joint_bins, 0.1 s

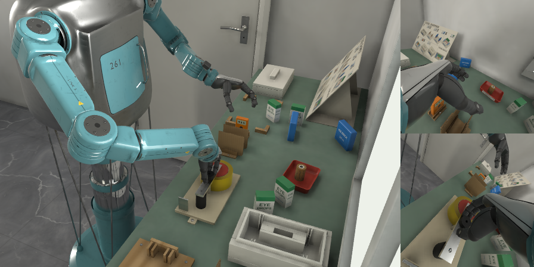R joints 63 29 -88 82 93 -47 -49, 437 -56 88, 0 -1 -100, 0 100 -1, 34, tips 15 22 124, 24 71 125, 7 71 126. L joints 2 47 -36 130 -20 -63 134, 443 222 193, 65 -50 -58, -61 -79 0, 79, tips 15 0 125, 21 -94 126, 4 -94 126. Torso joints 426. Base. Camera 774 -898 846, -33 76 -56, 91 41 2

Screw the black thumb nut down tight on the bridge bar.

130 113 131 102 140 99 82 89 128 128 128 128 128 128 128 128 128 128 128 128 128 128 128 128 211 128 128 128 128 128 128 128 128 128 128 128 128 128
